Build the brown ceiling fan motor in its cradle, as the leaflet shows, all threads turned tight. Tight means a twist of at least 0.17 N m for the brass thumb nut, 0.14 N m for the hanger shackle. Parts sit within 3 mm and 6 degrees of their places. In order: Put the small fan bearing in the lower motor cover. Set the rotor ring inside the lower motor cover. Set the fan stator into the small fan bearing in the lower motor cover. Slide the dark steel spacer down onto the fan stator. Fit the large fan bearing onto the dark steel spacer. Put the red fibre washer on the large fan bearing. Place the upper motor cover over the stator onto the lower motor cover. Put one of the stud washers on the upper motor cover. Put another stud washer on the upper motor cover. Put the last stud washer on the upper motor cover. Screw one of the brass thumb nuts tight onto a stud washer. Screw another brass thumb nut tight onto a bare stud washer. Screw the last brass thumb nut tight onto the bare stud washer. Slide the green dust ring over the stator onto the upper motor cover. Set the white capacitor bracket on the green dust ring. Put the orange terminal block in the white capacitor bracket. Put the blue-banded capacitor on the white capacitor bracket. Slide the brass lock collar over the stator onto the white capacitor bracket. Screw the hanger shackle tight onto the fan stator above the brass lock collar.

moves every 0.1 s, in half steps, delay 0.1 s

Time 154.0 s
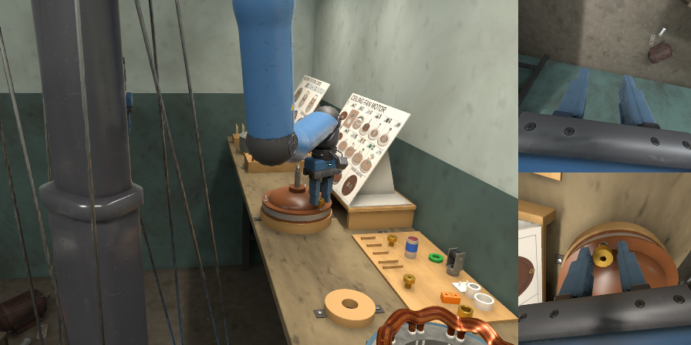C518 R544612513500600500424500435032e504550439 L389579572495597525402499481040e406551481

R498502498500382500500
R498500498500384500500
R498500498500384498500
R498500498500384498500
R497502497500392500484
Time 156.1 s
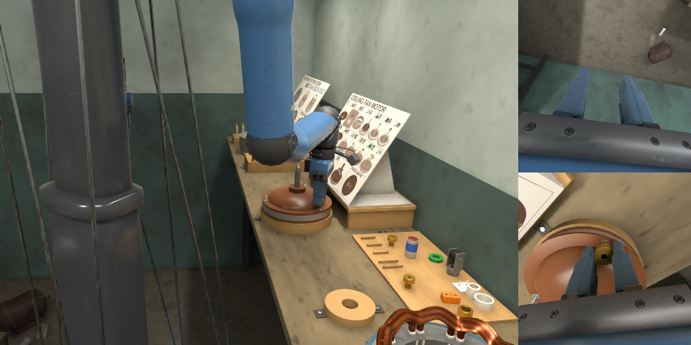C518 R544612514500600501454501411023e504550439 L389579572495597525402499481040e406551481

R498500491498620500500
R498500491500620500500
R498500491500618500500
R496500491498618500500
R496500491498618502500
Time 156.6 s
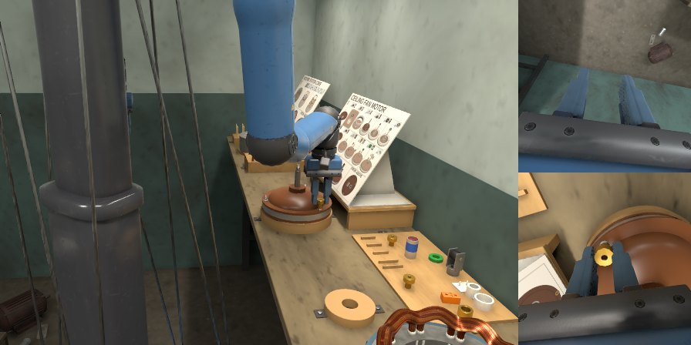C518 R545612514501600501401501515022e505550439 L389579572495597525402499481040e406551481

R496500491500618502504
R494500490500618500500
R494500490500618502500
R494500490500618502500
R494500492500618502500
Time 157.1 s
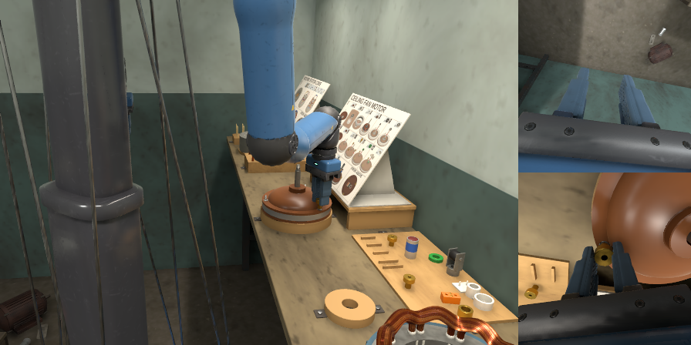C518 R545612514501600500460500592022e505550439 L389579572495597525402499481040e406551481

R494500492500618502500
R494498492500618502500
R494498492500618502500
R493498494500618502500
R493498494500618502500
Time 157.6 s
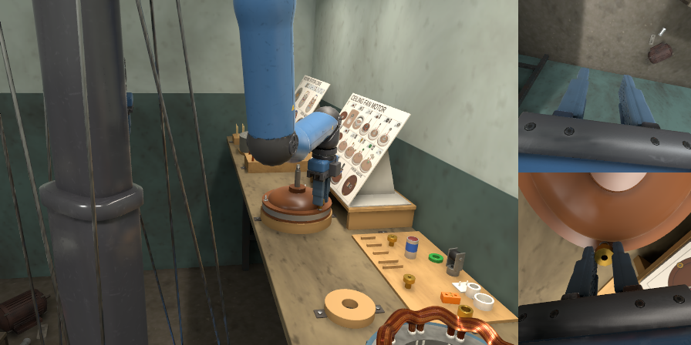C518 R545612513500600500566500576022e505550439 L389579572495597525402499481040e406551481

R493498494500618500500
R495498495500610500510
R495498495500568500500
hold
hold
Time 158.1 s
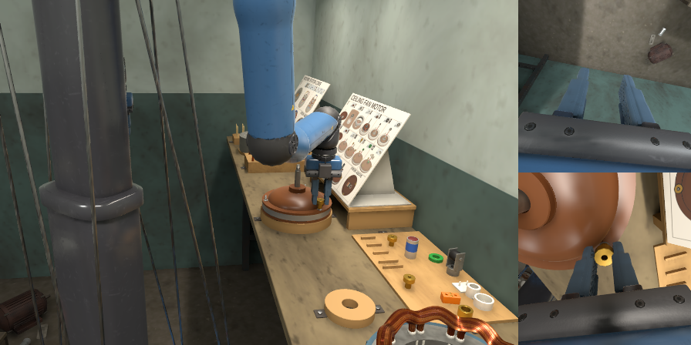C518 R545612513500600500600500500023e505550439 L389579572495597525402499481040e406551481

hold
hold
R498502498500492500500
R498502498500452500500
R498502498500406500500
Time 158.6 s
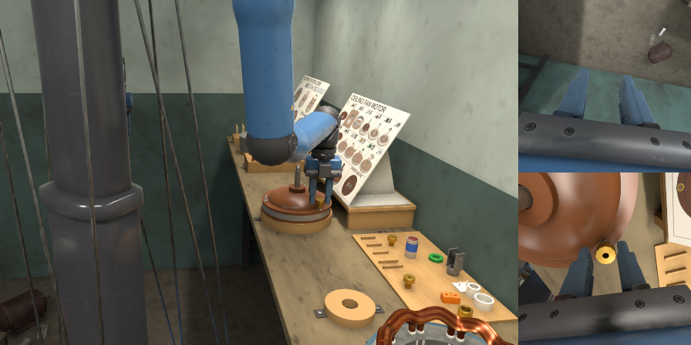C518 R544612513500600500600500507032e504550439 L389579572495597525402499481040e406551481

R498500498500386500500
R498500498500384500500
R498500498500384500500
R498502498500384500500
R498502498500384500500
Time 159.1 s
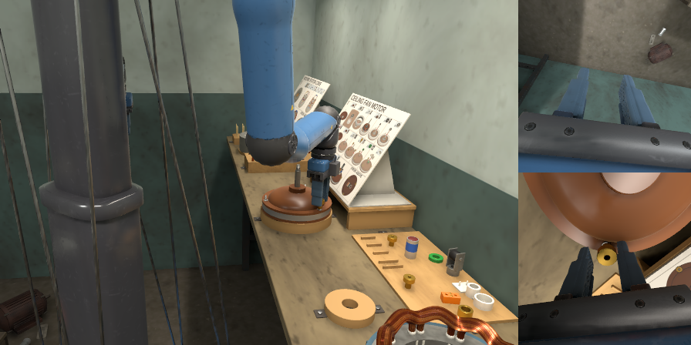C518 R544612513500600500530500595032e504550439 L389579572495597525402499481040e406551481

R498500498500384500500
R498500498500384500500
R498502498500382500500
R498502498500382500500
R498500498500384500500
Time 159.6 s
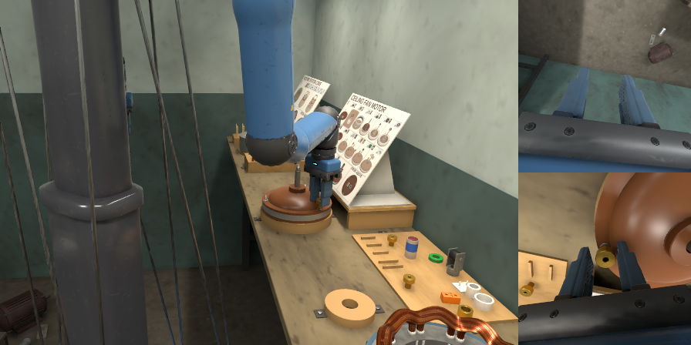C518 R544612513500600500435500576032e504550439 L389579572495597525402499481040e406551481

R498500498500384500500
R498500498500384500500
R498500498500384500500
R498500498500382500500
R498502498500382500500
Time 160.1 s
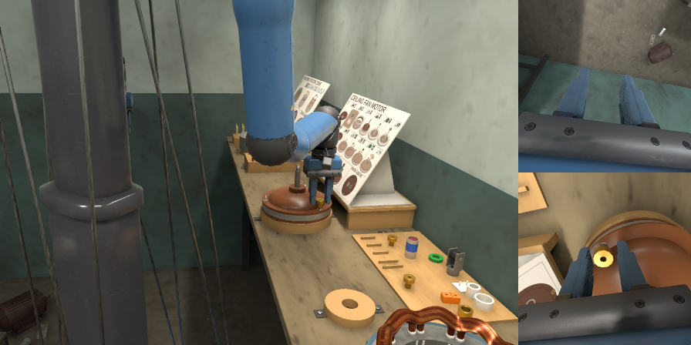C518 R544612513500600500403500475032e504550439 L389579572495597525402499481040e406551481

R498502498500384500500
R498500498500384498500
R498500498500384498500
R499502496500384500500
R498502498500384500500
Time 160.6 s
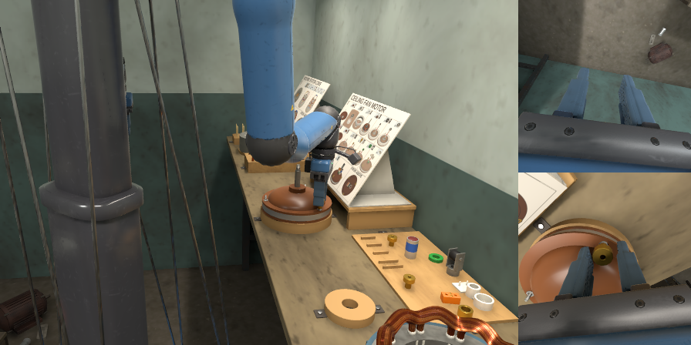C518 R544612513500600500481500402032e504550439 L389579572495597525402499481040e406551481

R498500498500384500500
R497500497500390500484
R498500498500432500500
R498502498
hold
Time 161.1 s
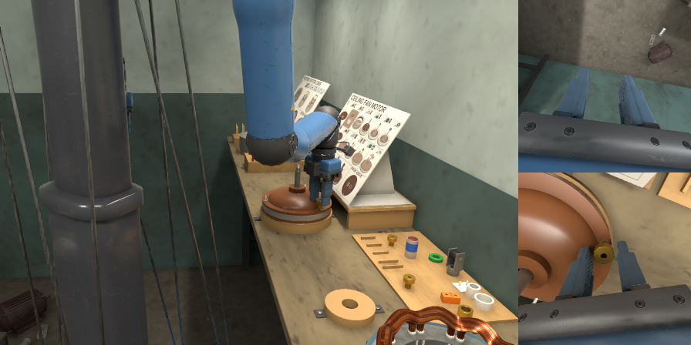C518 R544612513500600500562500422030e505550439 L389579572495597525402499481040e406551481

R499502496500500500500
hold
R499502496500500500492
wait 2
R499502496500550500500
R499502496500600500500
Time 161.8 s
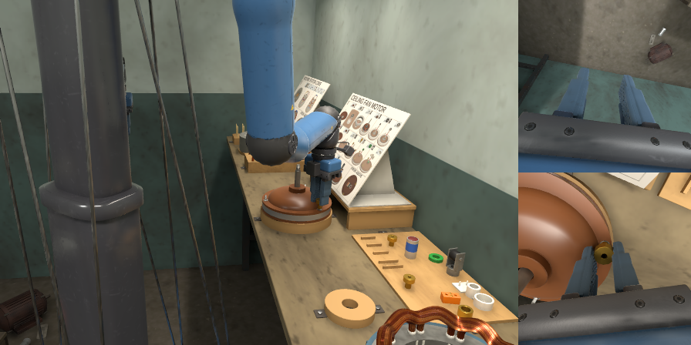C518 R544612513500600500558500419023e505550439 L389579572495597525402499481040e406551481

R499500496500616500500
R499500496500618500500
R499500494500618500500
R499500494500618500500
R500500492500620500500
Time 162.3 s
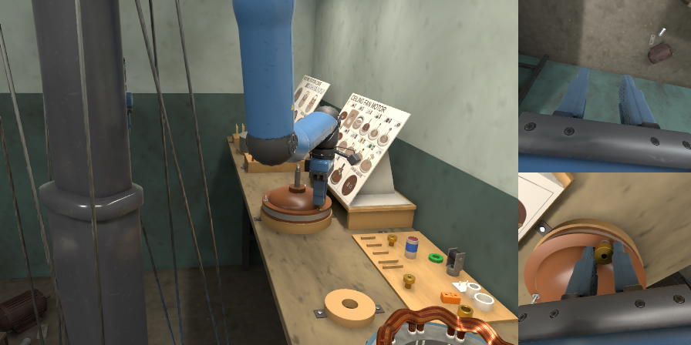C518 R544612514500600501454500411023e505550439 L389579572495597525402499481040e406551481

R497500493500618500500
R498500491498618500500
R496500491498618500500
R496500491498618502500
R496500491500618502504
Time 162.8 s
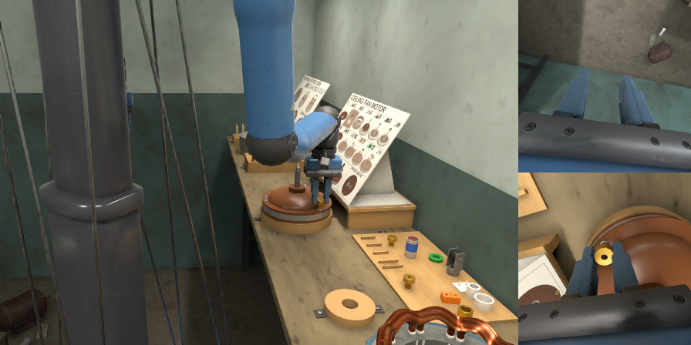C518 R545612514501600501400501504022e504550439 L389579572495597525402499481040e406551481

R496500491500618502500
R494500490500618502500
R494500490500618502500
R494500490500618502500
R494500492500618502500
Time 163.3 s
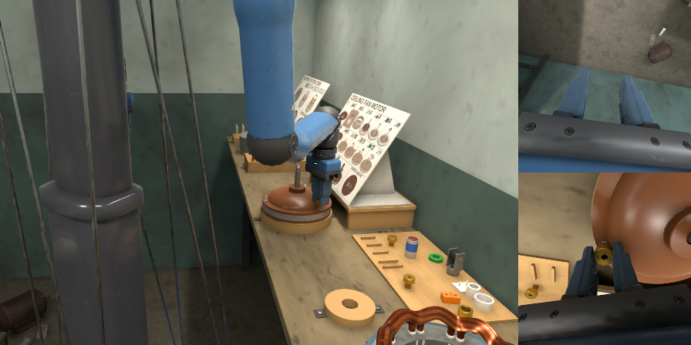C518 R545612514501600500460500592022e504550439 L389579572495597525402499481040e406551481

R494500492500618502500
R494500492500618502500
R494500492500618502500
R493500494500618502500
R493500494500618502500
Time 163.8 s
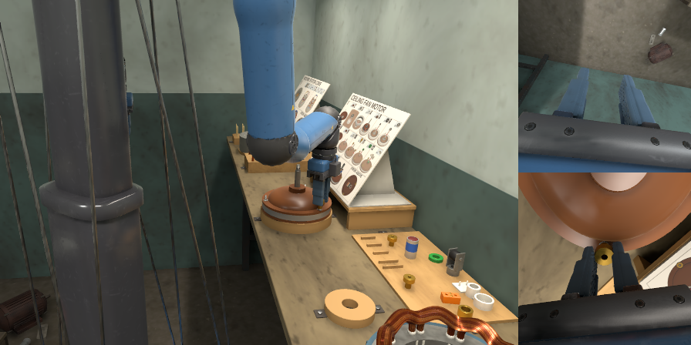C518 R545612513501600500565500576022e505550439 L389579572495597525402499481040e406551481

R493500494500618502500
R495500495500610502510
R495500495500568502500
R495500495500524500500
hold
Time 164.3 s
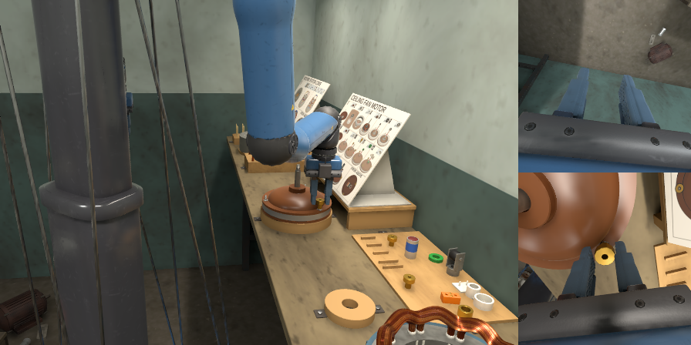C518 R544612513500600499600500499032e504550439 L389579572495597525402499481040e406551481

R498500498500492500500
R498500500500450502500
R498500500500406502500
R500500498502388500500
R498500498502384500500
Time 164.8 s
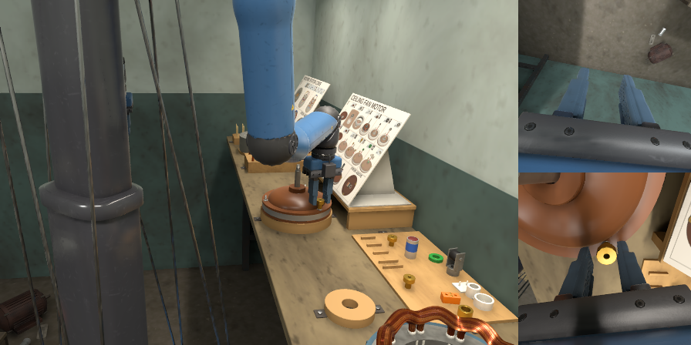C518 R544612513500600499589501546032e505550439 L389579572495597525402499481040e406551481

R497502497500384500500
R498502498500382500500
R498500498500382500500
R498500498500384500500
R498502498500384500500
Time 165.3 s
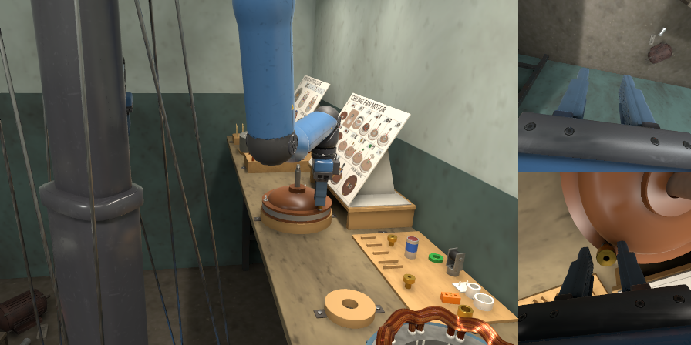C518 R544612513500600500497500600032e505550439 L389579572495597525402499481040e406551481

R498502498500384500500
R499500496500384500500
R499500496500384500500
R498500498500382500500
R498502498500382500500
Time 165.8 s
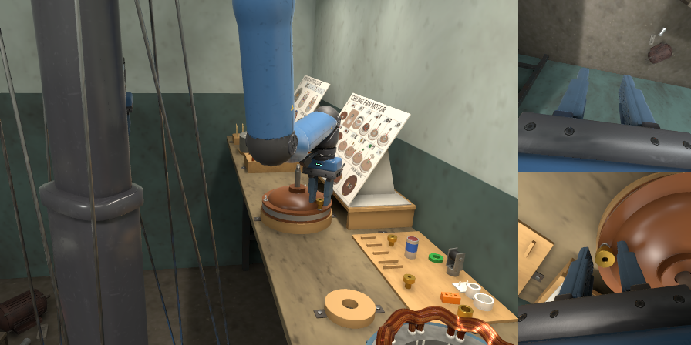C518 R544612513500600500409500541032e504550439 L389579572495597525402499481040e406551481

R498502498500384500500
R498500498500384500500
R498500498500384500500
R498500498500384500500
R498502498500384500500
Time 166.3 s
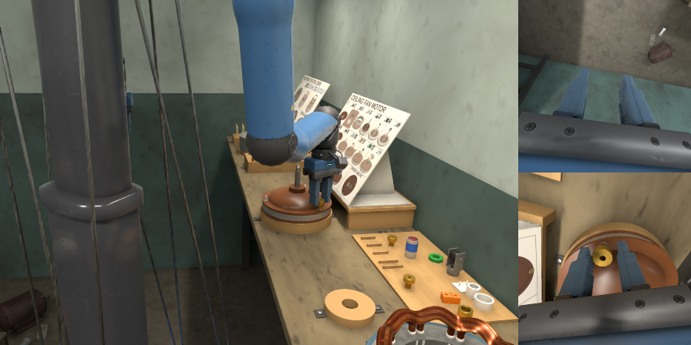C518 R544612513500600500432500427032e504550439 L389579572495597525402499481040e406551481

R498502498500384500500
R498500498500382500500
R498500498500382500500
R498500498502384500500
R498500498502392500484
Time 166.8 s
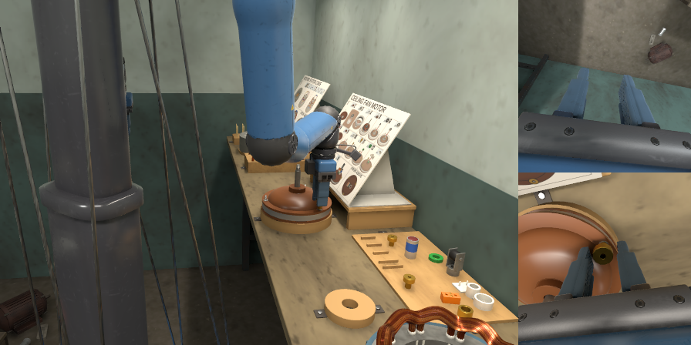C518 R544612513500600500526500403032e505550439 L389579572495597525402499481040e406551481

R498502498500434500500
R498502498500478500500
hold
R499500496500500500500
hold
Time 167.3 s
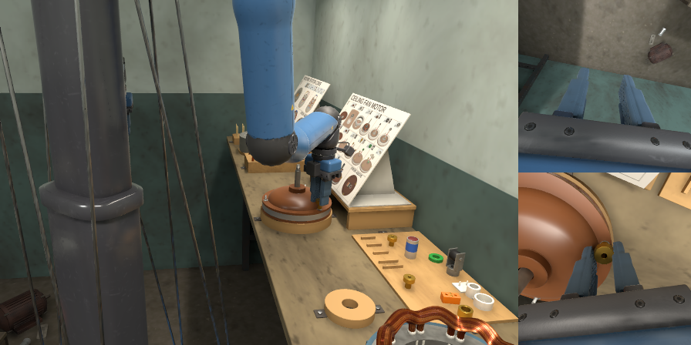C518 R544612513499600500562501422023e505550439 L389579572495597525402499481040e406551481

R499500496500500500492
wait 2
R499500496500550500500
R499500496500600500500
R499500496500616500500
R499500496500618500500
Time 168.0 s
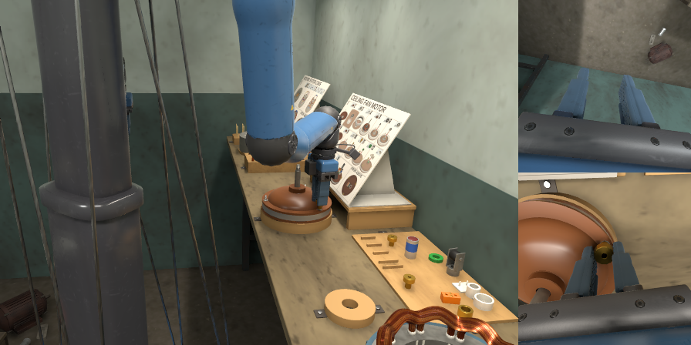C518 R544612514500600501519501402023e504550439 L389579572495597525402499481040e406551481

R499500494498618500500
R499500494498618500500
R500500492500620500500
R498500491500620500500
R498500491498618500500
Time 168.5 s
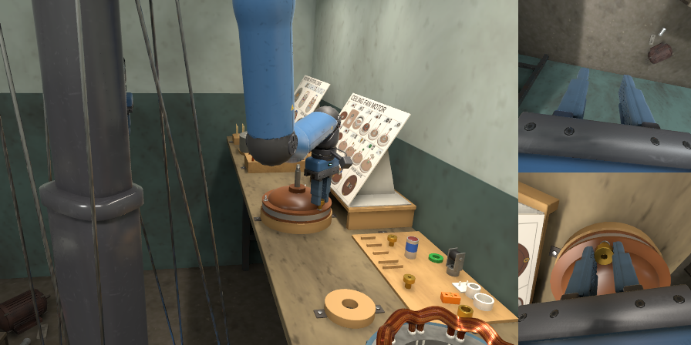C518 R545612514500600501413501450022e504550439 L389579572495597525402499481040e406551481

R495500493498618502500
R496500491500618502500
R496500491500618502500
R496500491498618502500
R496500491498618502500
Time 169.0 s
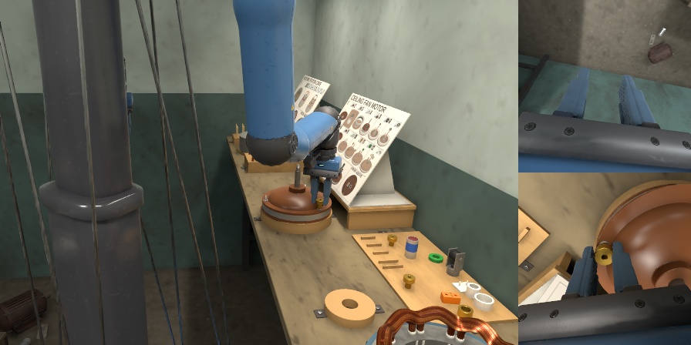C518 R545612514501600501411500546022e504550439 L389579572495597525402499481040e406551481

R495500493500618502500
R494500492500620502504
R494500492500618502500
R494500492500618502500
R494500492500618500500
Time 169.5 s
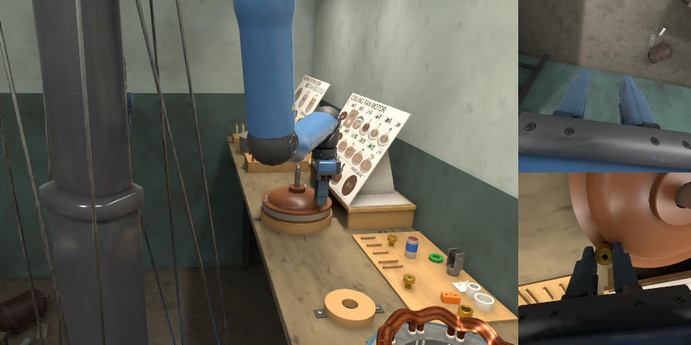C518 R545612514500600500504500600022e505550439 L389579572495597525402499481040e406551481

R494500492500618500500
R494500492500618502500
R495500495500618502500
R495500495500618500500
R495498495500610500510
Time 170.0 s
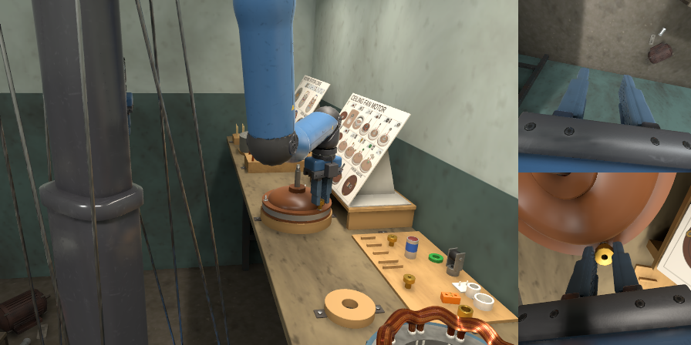C518 R545612513500600500595500530022e505550439 L389579572495597525402499481040e406551481

R495498495500570500500
hold
hold
hold
hold
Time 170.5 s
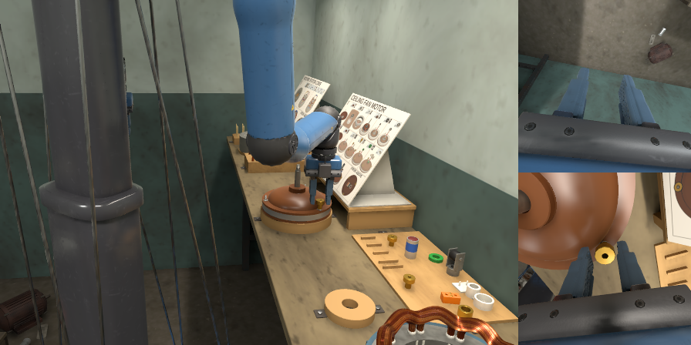C518 R545612513500600500600500500032e505550439 L389579572495597525402499481040e406551481

R498502498500492500500
R498502498500452500500
R498502498500408500500
R498502498500386500500
R498500498500384500500
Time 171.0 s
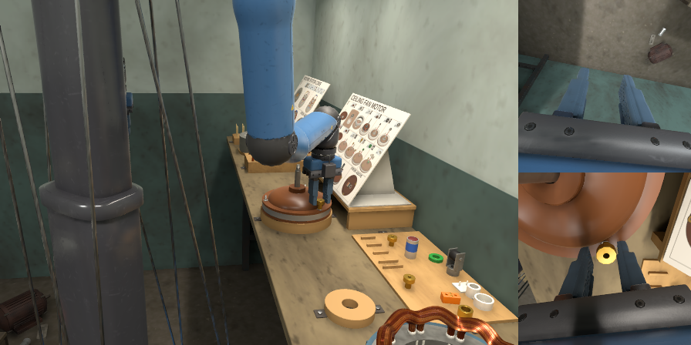C518 R544612513500600500589500546032e504550439 L389579572495597525402499481040e406551481

R498500498500384500500
R498500498500382500500
R498502498500382500500
R498502498500384500500
R498500498500384500500
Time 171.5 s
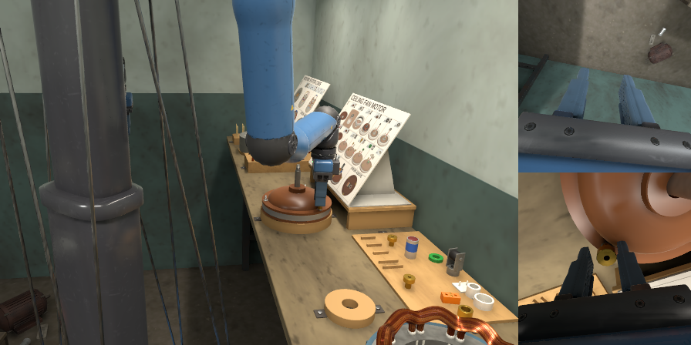C518 R544612513500600500497500600032e504550439 L389579572495597525402499481040e406551481

R498500498500384500500
R498502498500382500500
R499502496500384500500
R498500498500384500500
R498500498500384500500
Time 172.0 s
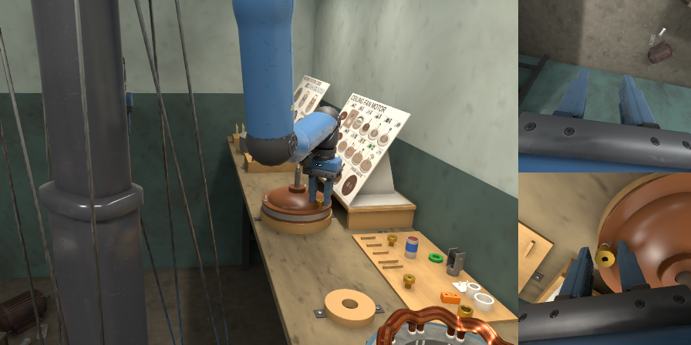C518 R544612513500600500409500540032e504550439 L389579572495597525402499481040e406551481

R498500498500384500500
R498500498500384500500
R498500498500382500500
R498502498500382500500
R498502498500384500500
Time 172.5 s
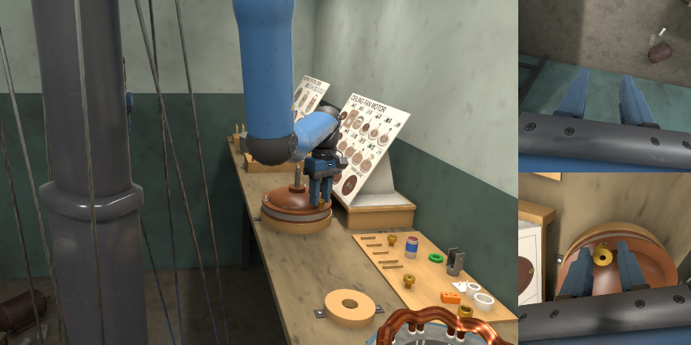C518 R544612513500600500432500427032e505550439 L389579572495597525402499481040e406551481

R498500498500384498500
R498500498502384498500
R498502498500384500500
R499502496500384500500
R498500498500392500484
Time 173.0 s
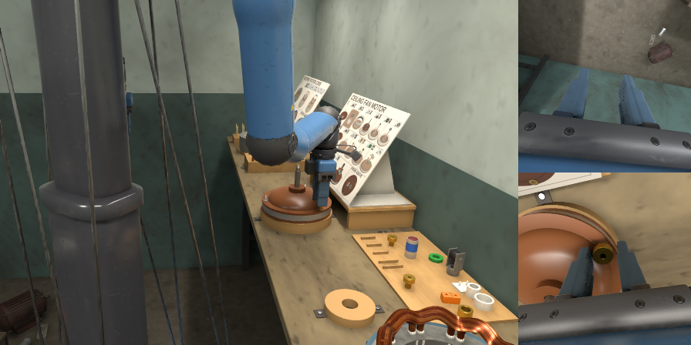C518 R545612513500600500526500403032e505550439 L389579572495597525402499481040e406551481

R498500498500434500500
R498500498500476500500
hold
hold
R499502496
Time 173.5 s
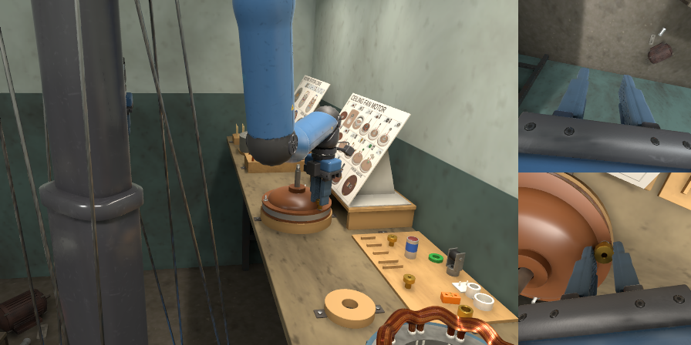C518 R544612513500600500563500422023e505550439 L389579572495597525402499481040e406551481

hold
R499502496500500500492
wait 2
R499502496500550500500
R499502496500600500500
R499502496500616500500
R499502496500618500500
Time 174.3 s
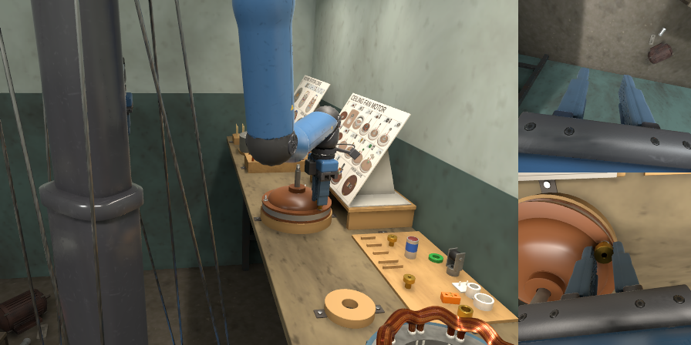C518 R544612514500600500519500402023e505550439 L389579572495597525402499481040e406551481

R499502494500618500500
R499502494500618500500
R500502492498618500500
R497502493498618500500
R498502491498618500500
